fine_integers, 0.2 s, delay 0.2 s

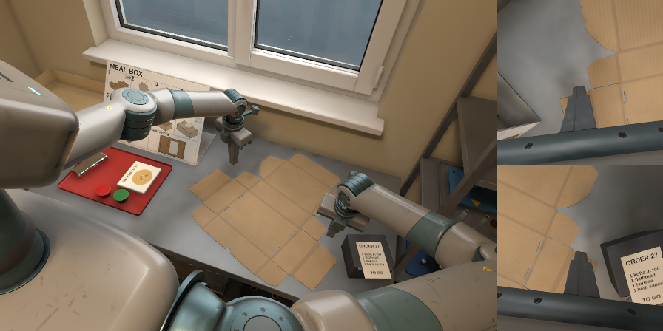R 603 -333 92, 17 4 -98, -7 -100 -5, 0. L 779 56 74, 4 -2 -100, -45 -89 0, 0. Base. Camera -12 -248 968, 65 20 -73, 35 -94 5
60296,-33253,9163,-30848,1206,-2648,0,77891,5594,7411,30495,-7195,619,0,0,0,0

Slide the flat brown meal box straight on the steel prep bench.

62065,-32767,7007,-30882,5866,61,47,77689,5352,6924,30834,-5881,-32,0,1,-8,-5
